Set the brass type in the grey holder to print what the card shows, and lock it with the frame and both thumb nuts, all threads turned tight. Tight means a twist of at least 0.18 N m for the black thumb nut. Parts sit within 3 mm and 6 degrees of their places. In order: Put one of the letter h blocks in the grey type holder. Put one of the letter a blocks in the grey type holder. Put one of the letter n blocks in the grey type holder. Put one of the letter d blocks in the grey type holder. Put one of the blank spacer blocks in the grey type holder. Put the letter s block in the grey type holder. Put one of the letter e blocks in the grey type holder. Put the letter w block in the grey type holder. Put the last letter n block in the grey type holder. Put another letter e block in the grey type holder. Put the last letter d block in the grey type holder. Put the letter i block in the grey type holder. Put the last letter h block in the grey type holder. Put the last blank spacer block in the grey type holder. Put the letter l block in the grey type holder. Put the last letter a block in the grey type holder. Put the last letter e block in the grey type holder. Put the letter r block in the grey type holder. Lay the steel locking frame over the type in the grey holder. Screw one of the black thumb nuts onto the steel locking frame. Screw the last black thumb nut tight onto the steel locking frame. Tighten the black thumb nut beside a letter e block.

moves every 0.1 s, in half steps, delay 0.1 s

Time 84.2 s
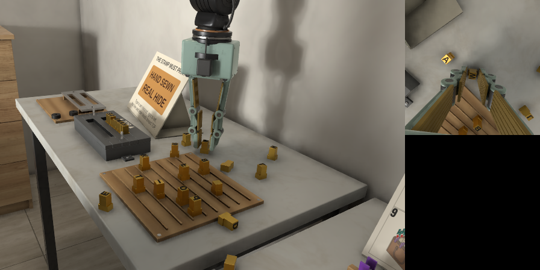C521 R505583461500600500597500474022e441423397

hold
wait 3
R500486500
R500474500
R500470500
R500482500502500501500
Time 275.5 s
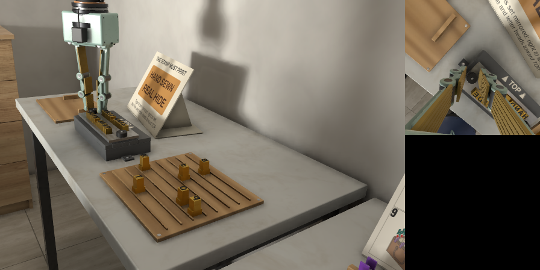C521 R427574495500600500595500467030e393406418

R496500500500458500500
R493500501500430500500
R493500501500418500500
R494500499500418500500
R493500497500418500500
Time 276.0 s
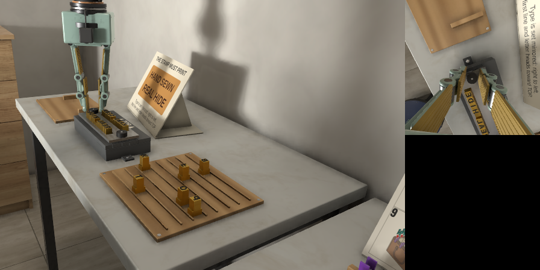C521 R426574495500600500598500519030e393406418

R493500497500418500500
R493500497500418500500
R495500496500418500500
R496500494500420500500
R496500494500428500470
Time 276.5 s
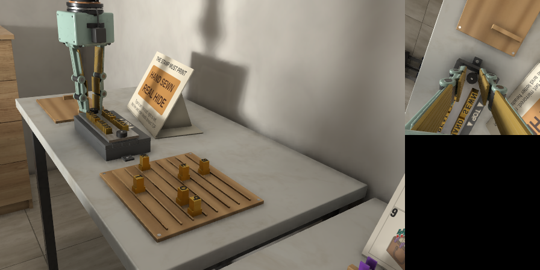C521 R425574494500600500556500583030e392405417

R497500497500458500500
R500500500500488500500
hold
hold
hold
R502500501500536500500
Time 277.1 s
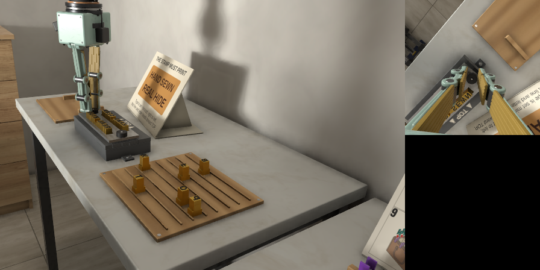C521 R424574493500600500532500595025e392405417

R503500503500570500500
R505500504500584500500
R505500504500584500500
R505500504500584500500
R505500502500584500500
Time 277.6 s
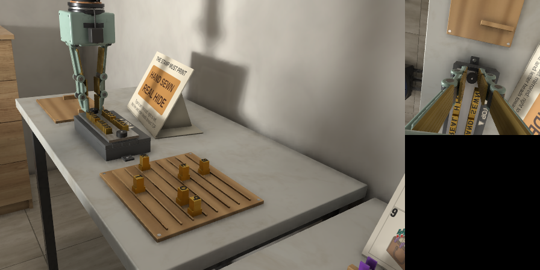C521 R425574494500600500583500556025e392406418

R506500501501584498500
R506500501501584498500
R506500501500572500500
R504500500500542500500
hold
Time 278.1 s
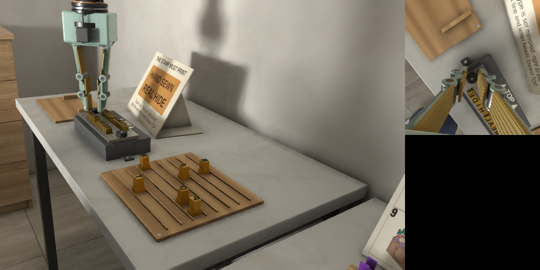C521 R427574495499600499599501488025e393407418

hold
R500500500500500500510
R500500500497500501506
hold
R500502500500500500500
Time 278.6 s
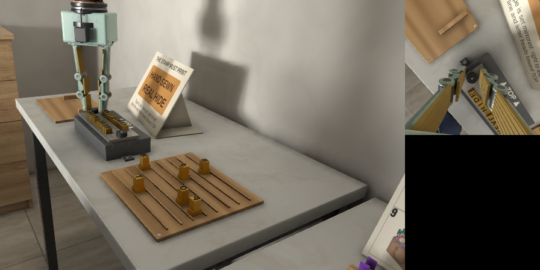C521 R427574495500600500599500486034e393406418

R500500500
R500488500
R500472500500500500539
R502444495
R508416486
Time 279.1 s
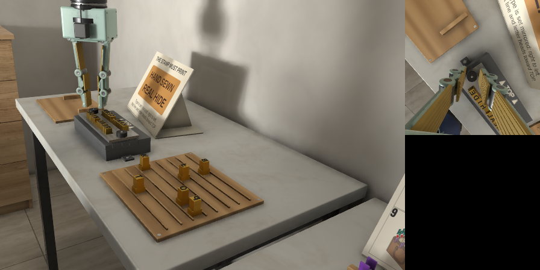C521 R427570495500600500599500486036e393405417

R517406472
R523414462
R524434460
R520448465
R515464476
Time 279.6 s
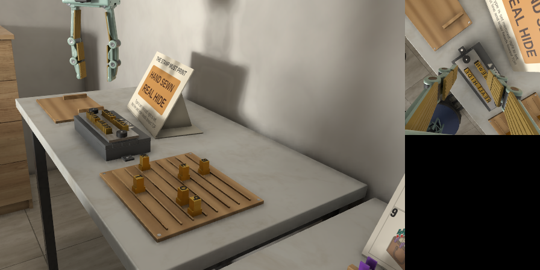C521 R432548486500600501599500486070e392390404

R511476485
R506488492
hold
hold
hold
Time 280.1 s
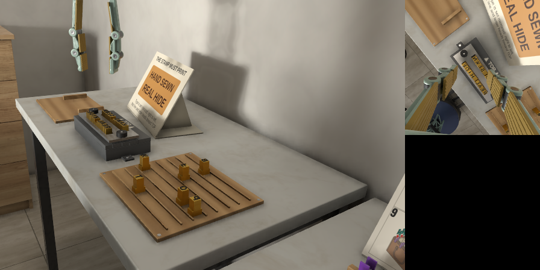C521 R434544483500600500599500486070e392386400

hold
hold
hold
hold
hold
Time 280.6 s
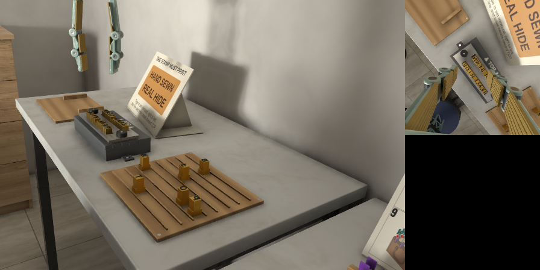C521 R434544483500600500599500486070e392386400

hold
hold
hold
hold
hold
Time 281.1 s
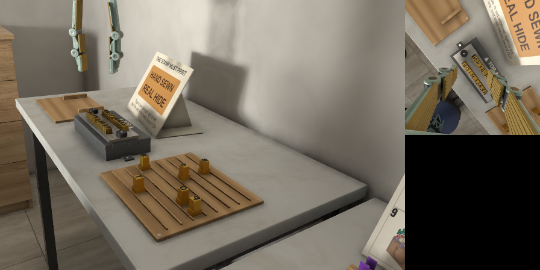C521 R434544483500600500599500486070e392386400

done
